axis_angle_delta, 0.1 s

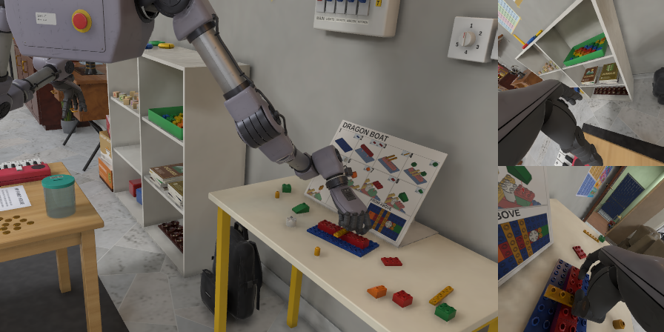R 207 -683 35, -4 -3 -100, -66 -75 5, 8, tips 15 30 108, 22 63 110, 5 43 74, -11 40 65, -27 37 59. L 487 386 219, 0 0 -100, -100 0 0, 96, tips 15 12 123, 26 -105 124, 5 -106 125, -16 -106 122, -40 -102 103. Base. Camera -989 -641 647, 92 21 -34, 24 -97 5

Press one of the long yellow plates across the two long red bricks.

right position: -0.1 0.1 -0.7; rotation: -0.57 -0.76 0.31 0.1; gripper: 0.9; thumb: 0.0 0.0 0.0; index: 0.0 0.0 0.0; middle: 0.0 0.0 0.0; ring: 0.0 0.0 0.0; little: 0.0 0.0 0.0
left position: 0.0 0.0 0.0
base: 0.0 0.0 0.0
